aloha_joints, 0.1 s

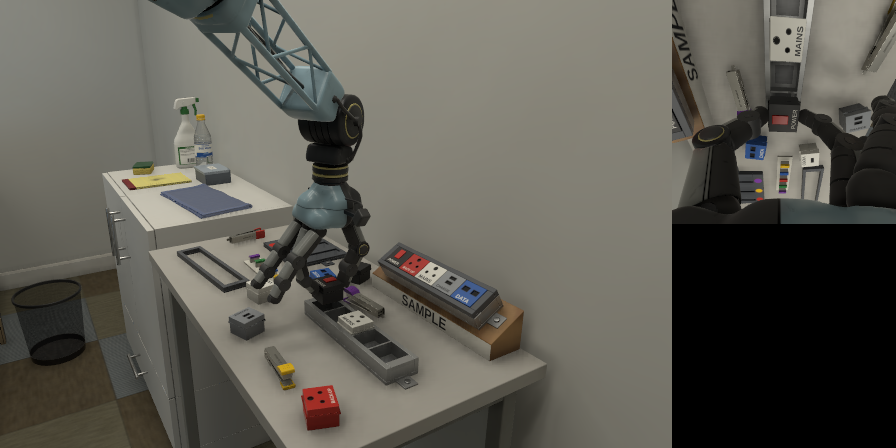R joints 36 62 43 81 -46 57 -152, 824 -138 78, -3 1 -100, -99 17 3, 38, tips 0 -32 176, 30 115 164, 0 29 178, -30 119 162. Torso joints 528. Camera 288 -789 459, 62 72 -32, 76 -65 -1
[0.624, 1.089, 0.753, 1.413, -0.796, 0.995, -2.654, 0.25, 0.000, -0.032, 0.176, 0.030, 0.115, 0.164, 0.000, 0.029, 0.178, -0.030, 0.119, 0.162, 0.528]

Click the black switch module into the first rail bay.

[0.622, 1.094, 0.749, 1.413, -0.799, 0.988, -2.652, 0.15, 0.000, -0.027, 0.175, 0.030, 0.116, 0.164, 0.000, 0.021, 0.176, -0.030, 0.120, 0.162, 0.528]
